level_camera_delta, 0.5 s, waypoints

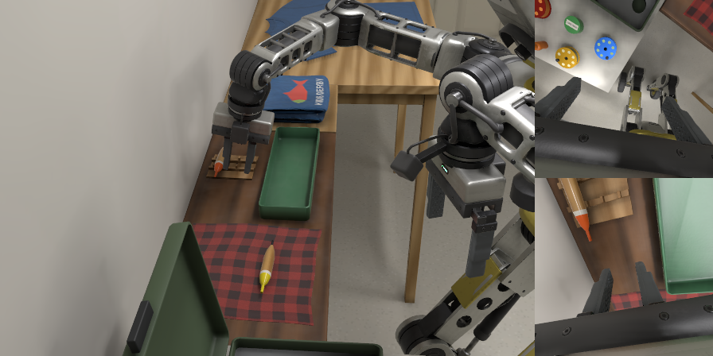R -91 728 1138, -18 98 3, 97 18 -14, 32. L 213 549 671, 0 100 0, -20 0 98, 110. Camera 808, -2 56 83, 100 4 0

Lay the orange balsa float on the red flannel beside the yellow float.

R473503613501501510500 L500500500500500500500
